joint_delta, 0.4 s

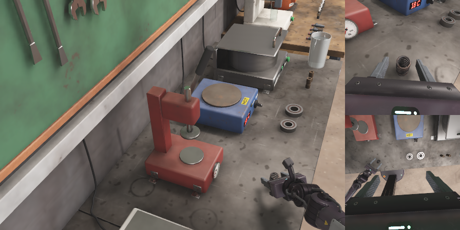R joints 155 -9 146 76 84 69 -125, 508 -264 569, 0 0 -100, 0 -100 0, 110. L joints -4 31 -46 99 -8 -16 -161, 421 -9 37, 56 -63 -54, -75 -67 0, 64. Torso joints 914. Camera 295 860 1000, 39 -68 -62, -89 -44 -8

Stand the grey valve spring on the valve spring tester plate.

L515500477478517516503447
